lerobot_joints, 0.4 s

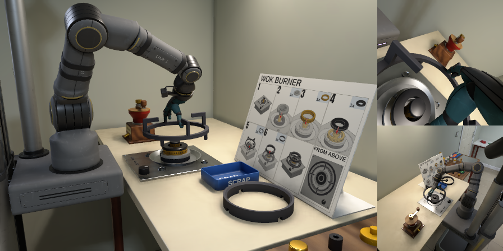R joints 86 34 87 118 3 59 -92, 377 35 985, 1 0 -100, 0 100 0, 81, tips 14 -31 88, 19 111 89, 3 111 90. Torso joints 542. Base. Camera 31 -932 1222, 37 90 -23, 92 -38 -1
{"j1.pos": 85.9, "j2.pos": 34.2, "j3.pos": 87.0, "j4.pos": 118.5, "j5.pos": 3.4, "j6.pos": 59.1, "j7.pos": -91.8, "grip.pos": 100, "thumb_x.pos": 13.9, "thumb_y.pos": -31.3, "thumb_z.pos": 88.2, "index_x.pos": 18.7, "index_y.pos": 110.7, "index_z.pos": 89.4, "middle_x.pos": 2.8, "middle_y.pos": 111.4, "middle_z.pos": 90.0, "t1.pos": 542.5, "forward.pos": 0.0, "left.pos": 0.0, "turn_left.pos": 0.0}

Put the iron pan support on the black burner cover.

{"j1.pos": 86.5, "j2.pos": 34.4, "j3.pos": 87.2, "j4.pos": 118.4, "j5.pos": 3.0, "j6.pos": 60.4, "j7.pos": -92.6, "grip.pos": 100, "thumb_x.pos": 15.4, "thumb_y.pos": -40.0, "thumb_z.pos": 80.4, "index_x.pos": 7.7, "index_y.pos": 112.7, "index_z.pos": 86.3, "middle_x.pos": 13.7, "middle_y.pos": 112.6, "middle_z.pos": 88.6, "t1.pos": 542.8, "forward.pos": 0.2, "left.pos": -0.1, "turn_left.pos": 0.0}
